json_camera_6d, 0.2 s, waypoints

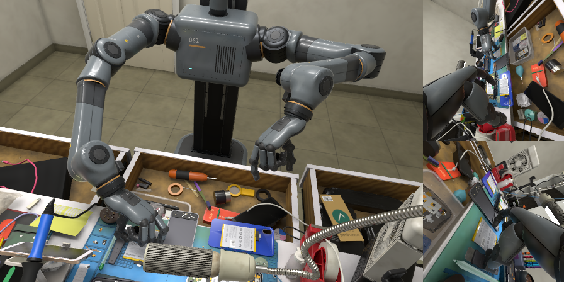R -165 237 666, -6 97 25, 96 12 -25, 34, tips 17 12 112, 27 82 114, 6 44 75, -13 41 66. L 150 72 687, 13 93 34, 91 -25 34, 47, tips 17 -3 123, 27 -90 124, 6 -44 75, -13 -40 67. Camera 767, 6 -73 -68
{"right": {"position": [-0.165, 0.237, 0.666], "rotation": [0.272, -0.222, 0.936, 0.960, 0.122, -0.250], "gripper": 0.034, "thumb": [0.017, 0.012, 0.112], "index": [0.027, 0.082, 0.114], "middle": [0.006, 0.044, 0.075], "ring": [-0.013, 0.041, 0.066]}, "left": {"position": [0.150, 0.072, 0.687], "rotation": [-0.399, -0.264, 0.878, 0.908, -0.245, 0.339], "gripper": 0.047, "thumb": [0.017, -0.003, 0.123], "index": [0.027, -0.090, 0.124], "middle": [0.006, -0.044, 0.075], "ring": [-0.013, -0.040, 0.067]}}

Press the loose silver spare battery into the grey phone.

{"right": {"position": [-0.169, 0.239, 0.668], "rotation": [0.273, -0.222, 0.936, 0.960, 0.120, -0.251], "gripper": 0.035, "thumb": [0.017, 0.011, 0.112], "index": [0.027, 0.082, 0.113], "middle": [0.006, 0.044, 0.075], "ring": [-0.013, 0.041, 0.066]}, "left": {"position": [0.150, 0.073, 0.687], "rotation": [-0.399, -0.264, 0.878, 0.908, -0.246, 0.339], "gripper": 0.048, "thumb": [0.017, -0.003, 0.123], "index": [0.028, -0.089, 0.125], "middle": [0.006, -0.044, 0.075], "ring": [-0.013, -0.040, 0.067]}}
